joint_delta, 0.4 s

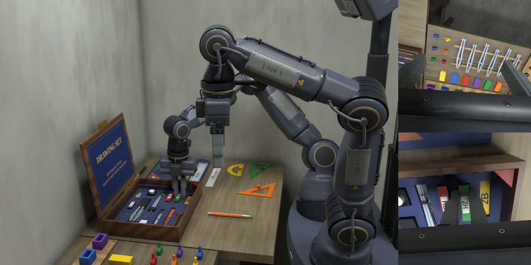R joints -2 41 21 84 -35 68 -47, 521 -113 26, 0 0 -100, -99 14 0, 13. L joints -4 5 4 62 -22 114 -1, 375 322 345, 0 0 -100, 0 100 0, 110. Torso joints 333. Base. Camera 341 1212 695, 8 -94 -33, -100 -8 -3

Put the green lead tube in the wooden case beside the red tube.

R500502499502499497501515 B500500500
